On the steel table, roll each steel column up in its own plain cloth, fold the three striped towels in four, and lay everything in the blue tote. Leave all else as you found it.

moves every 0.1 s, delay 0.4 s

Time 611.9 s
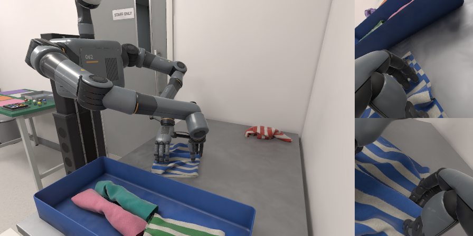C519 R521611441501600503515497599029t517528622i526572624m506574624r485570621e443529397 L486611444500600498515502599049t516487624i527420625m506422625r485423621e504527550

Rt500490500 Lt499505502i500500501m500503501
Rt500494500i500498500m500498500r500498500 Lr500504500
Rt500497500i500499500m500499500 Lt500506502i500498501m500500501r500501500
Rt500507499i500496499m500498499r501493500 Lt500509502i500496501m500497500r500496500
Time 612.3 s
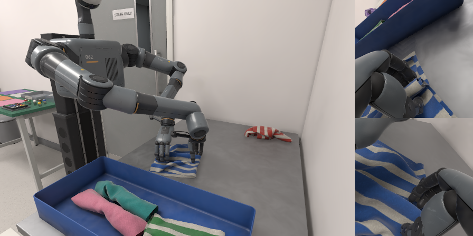C519 R521611441501600503514497599041t517519623i526577625m506577625r485578621e443529397 L486611444500600497515503599017t518464620i526432623m506428623r485428621e503527550

Rt501516498i499493499m500497499 Lt500512502i501494501m500495500r499493500
Rt502522497i499490498m500495499 Lt499512501i501493500m500495500r499493500
Rt501516498 Lt499511500
Rt501506499m500497500r500497500 Lt499509500i500496500
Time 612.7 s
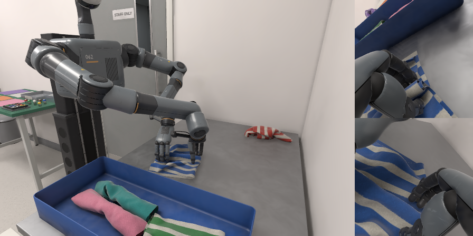C519 R521611441501600502514498599045t517515623i526576625m506576625r485576621e443529397 L486611444500600497515503599022t517470622i525432624m506430624r486432621e503527550

Rt500499501i500499500m500497500r500495500 Lt500507500
Rt500496502i500500501 Lt500506501
Rm500499501 Lt500499501i500502500m500502500r500502500
Rt499493502i500502501m500501501r500501500 Lt501492500i500503500r500505500
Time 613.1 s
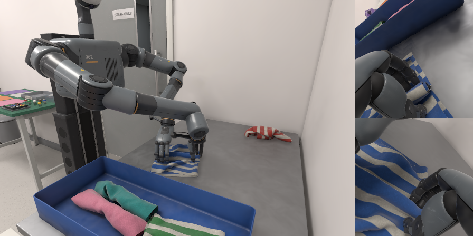C519 R521612441501600503515497599020t518533621i525568623m506572624r485571621e443529397 L486611444500600497515503599037t517479623i526425624m506425624r485425621e504527550

Rt499489502i500505501m500503501r500505500 Lt502482497i499508499m500504499
Rt499488502i501506501m500504501r499507500 Lt503474494i499512498m500506498r500504500
Rt499488501m500503500 Lt502481495i499511498m500506498r500504500
Rt500488501i500503500 Lt500493499i500506499m500504500r500505500
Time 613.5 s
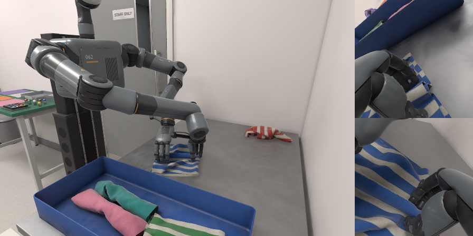C519 R521611441501600503515497599018t518533622i525567624m506569624r486566621e443529397 L486611444500600497515503599043t516484623i526424624m506425624r485425621e504527550

Rt500489501i500501500 Lt499504502i500501501m500502501r500505500
Rt500491501 Lt499507503i500498501r500504500
Rt500499501i500498500r500496500 Lt499506502
Rt501510499i500494499m500498500r501494500 Lt499507502i500497501m500499501r500499500
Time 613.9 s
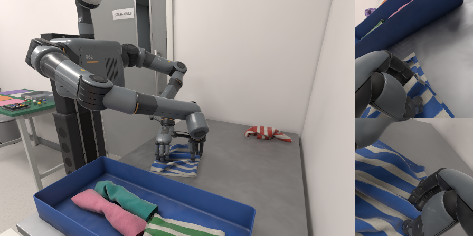C519 R521611441501600503514497599030t517526623i526572625m506573625r485572621e443529397 L486611444500600497515503599012t519461619i525435623m506431623r485430621e503527550

Rt501519497i499490498m500495499 Lt499509502i500495501m500497501r500495500
Rt502523494i499488497m500494498 Lt500510502i501494501m500496501r499494500
Rt501515496m500494499r500497500 Lt500510501i501494501
Rt500503500i500497500m500497500r500496500 Lt500509501i500495501m500497500
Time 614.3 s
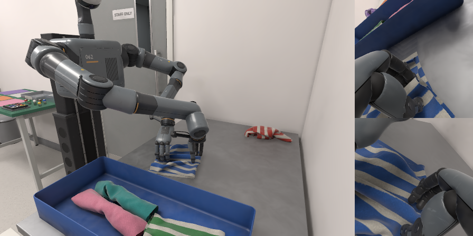C519 R521611441501600503514497599036t517520623i526573625m506573624r485573621e443529397 L486611444500600497515503599015t517466621i525435623m506433624r486435621e503527550

Rt500495502i500501501m500499501 Lt500508501m500499500
Rt500494502r500497500 Lt500506501
Lt500500501i500501500r500503500
Rt499494502i500503501m500501501r500501500 Lt501489498i500506499m500503499r500505500
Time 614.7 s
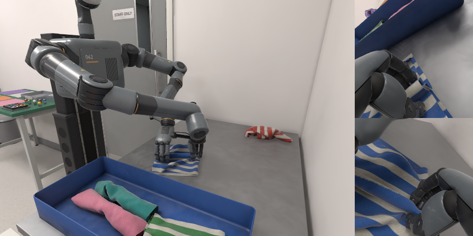C519 R521612441501600503515497599008t518540619i525562622m506566623r486566621e443529397 L486611444500600497515503599028t517474623i526430624m506430625r485430621e504527550

Rt499491502i500505501m500502501r500504500 Lt502480495i499511497m500505498
Rt499490502i500506501m500503501r499506500 Lt502476493i499513497m500507498r500503500
Rt499489502 Lt501486496i499508498r500502500
Rt500490502i500504501 Lt500497500i500503500m500503500r500503500
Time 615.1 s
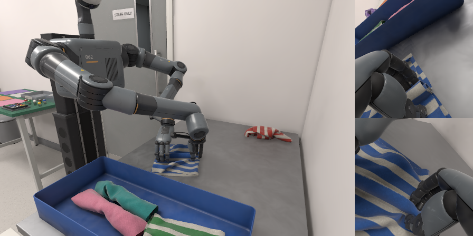C519 R521612441501600503515497599012t518536621i525563623m506566624r486563621e443529397 L486611444500600497515503599033t517478624i526428625m506429625r485430621e504527550

Rt500496501i500501500r500497500 Lr500503500
Rt501505499i500497499m500498499r501494500 Lt500501501r500504500
Rt501513497i499492498m500496498 Lt500504502i500500501m500501501
Rt502519494i499489497m500494498 Lt500505502i500499501
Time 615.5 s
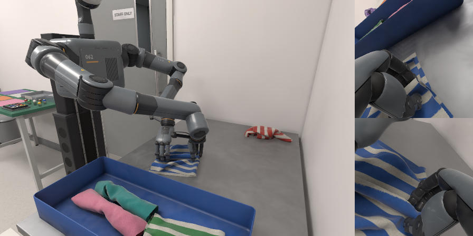C519 R521611441501600503514497599022t517529622i525568624m506568625r485569621e443529397 L486611444500600497515503599005t518459619i525439623m506435623r486435621e503527550

Rt502517495i499490498m500495499 Lt500502501i500501500m500502500r500502500
Rt501512496m500496499 Lr500502500
Ri499493499m500496500r500498500 Lm500501500
Rt502511496i499492498m500496499 Lt500494498i500504499m500503499
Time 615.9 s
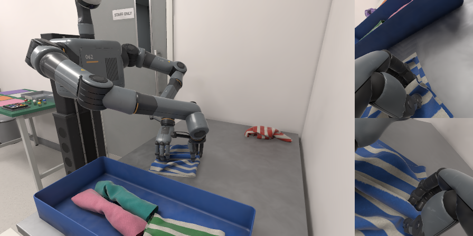C519 R521611441501600503515497599017t517532622i525566624m506567624r486564621e443529397 L486611444500600497515503599006t518460620i525439623m506436623r486439621e503527550

Rt502512496i499491497m500496499r500497500 Lt501487496i499508498m500505499
Rm500496499 Lt501486495i499509498
Ri499491497m500496499r500498499 Lt502486495m500505499r500501500
Rt503512495i499490497m500496499r500498499 Lt502486494i499509497m500506498r500502500
Lr500503500
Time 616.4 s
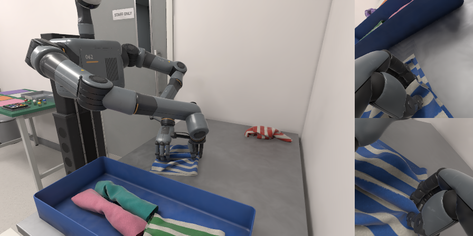C519 R521612441501600503515497599004t517541620i525561623m506562623r486561621e442529397 L486611444500600497515503599005t518461621i525440623m506438623r486441621e503527550

Rm500496499r500498500 Lt502485494
Rt503513495 Li499509497
hold
Ri499490497m500496499r500498500 Lm500506498
Lt502485494i499510496r500501499
Rt503514495i499489497m500495499
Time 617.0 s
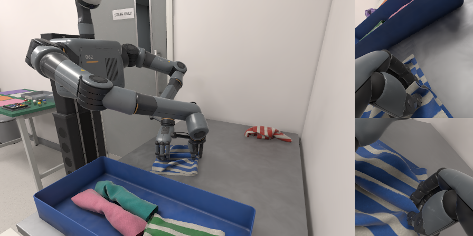C519 R521612441501600503515497599002t516542620i525560623m506560623r486559621e443529397 L486611444500600497515503599002t518459621i525442624m506440624r487443621e503527550

Rr500498499
Lr500501500
Rt503515494i499488496m500495498r500497499
Rm500494498
R500503499 L500502500
R500499499r500498500 L500498500
R500493499i499489496 L500492500t501486495i499509497
R500487499 L499487500
R500484500 L499484500
R500483500t503514495r500499500 L499483500m500505499r500501500
R500482500e501488494 L499482500
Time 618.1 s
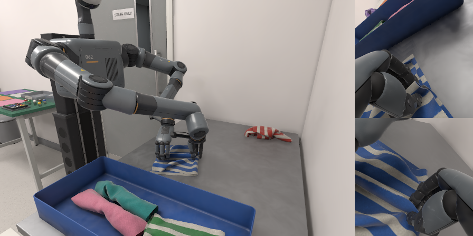C519 R521611441501600503515497599000t516542621i525559624m506559624r487556621e442529396 L486610445500600498515502599001t518459621i525442624m506441623r487444621e504526550

R500481499 L499481499i499510496
R500480499499501499500 L500479499500502500500t502486494r500501500
R500477498499502499500 L499477499499503499500
R499475497499503499500r500499500 L499476500e503480501
